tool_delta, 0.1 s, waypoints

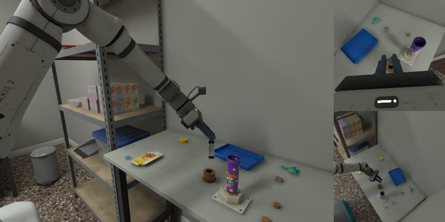R 151 238 590, 67 74 -9, -14 1 -99, 16. Camera 419, -1 23 97, 100 4 0

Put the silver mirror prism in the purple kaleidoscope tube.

R564542466479503526495
